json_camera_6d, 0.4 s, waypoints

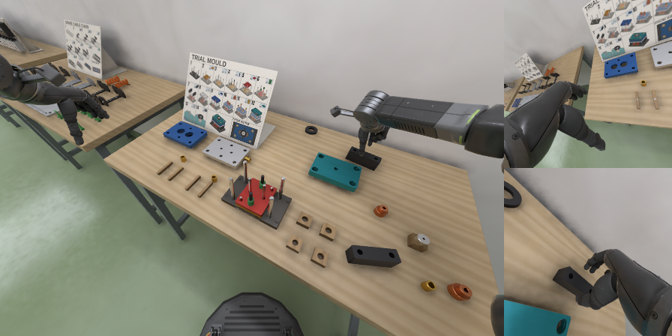R 415 -76 682, 20 76 61, 61 -59 53, 54, tips 15 12 125, 24 81 126, 6 82 126, -10 40 66, -21 40 59. L -440 -114 510, 0 67 74, 1 74 -67, 96, tips 15 12 123, 21 -106 124, 4 -106 125, -13 -107 122, -28 -104 102. Base. Head 0 46. Camera 526, 0 -67 -74
{"right": {"position": [0.415, -0.076, 0.682], "rotation": [-0.764, -0.268, 0.587, 0.613, -0.587, 0.529], "gripper": 0.054, "thumb": [0.015, 0.012, 0.125], "index": [0.024, 0.081, 0.126], "middle": [0.006, 0.082, 0.126], "ring": [-0.010, 0.040, 0.066], "little": [-0.021, 0.040, 0.059]}, "left": {"position": [-0.440, -0.114, 0.510], "rotation": [1.000, -0.002, 0.008, 0.007, 0.741, -0.671], "gripper": 0.096, "thumb": [0.015, 0.012, 0.123], "index": [0.021, -0.106, 0.124], "middle": [0.004, -0.106, 0.125], "ring": [-0.013, -0.107, 0.122], "little": [-0.028, -0.104, 0.102]}, "base": [0.000, 0.000, 0.000], "head": [-0.001, 0.798]}

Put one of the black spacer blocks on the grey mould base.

{"right": {"position": [0.413, -0.058, 0.706], "rotation": [-0.769, -0.263, 0.583, 0.606, -0.590, 0.533], "gripper": 0.054, "thumb": [0.015, 0.012, 0.125], "index": [0.024, 0.081, 0.126], "middle": [0.006, 0.081, 0.125], "ring": [-0.010, 0.040, 0.065], "little": [-0.021, 0.040, 0.059]}, "left": {"position": [-0.440, -0.114, 0.510], "rotation": [1.000, -0.002, 0.008, 0.007, 0.742, -0.670], "gripper": 0.096, "thumb": [0.015, 0.012, 0.123], "index": [0.021, -0.106, 0.124], "middle": [0.004, -0.106, 0.125], "ring": [-0.013, -0.107, 0.122], "little": [-0.028, -0.104, 0.102]}, "base": [0.000, 0.000, 0.000], "head": [-0.001, 0.798]}
